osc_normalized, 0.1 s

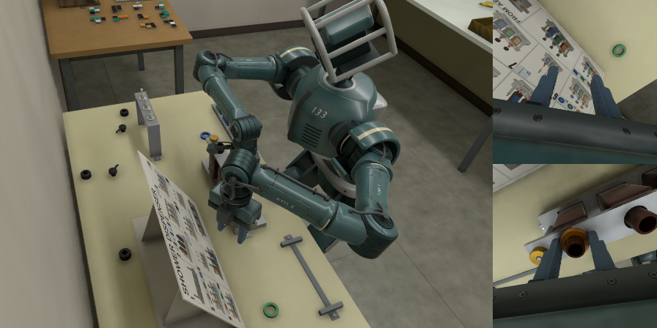R 357 85 142, 0 -1 -100, -17 -99 1, 38. L 470 292 230, 0 0 -100, -53 85 0, 47. Base. Camera 724 798 995, -34 -64 -69, -92 39 9

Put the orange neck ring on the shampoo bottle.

[0.000, 0.000, 0.000, 0.000, 0.000, 0.000, -0.04, 0.000, 0.000, 0.000, 0.000, 0.000, 0.000, 0.14, 0.000, 0.000, 0.000]
